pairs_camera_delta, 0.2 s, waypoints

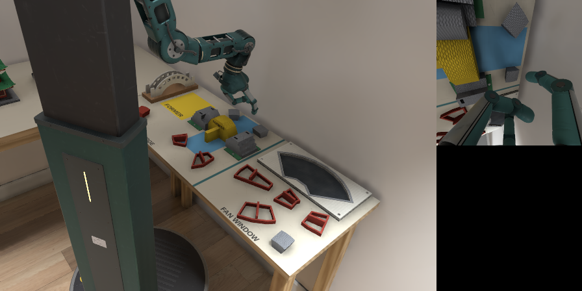R 95 -135 1283, 37 69 62, 91 -40 -9, 60, tips 0 30 107, 37 21 153, -37 21 153. Base. Camera 759, 6 -80 -60

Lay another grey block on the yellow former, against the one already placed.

position x=+33 y=+1 z=-10 rotation rx=+0.5 ry=-12.7 rz=-8.8 grip=+1 thumb thumb_x=+0 thumb_y=+0 thumb_z=+0 index index_x=+0 index_y=+0 index_z=+0 middle middle_x=+0 middle_y=+0 middle_z=+0 | base forward=+0 left=+0 turn_left=+0.0
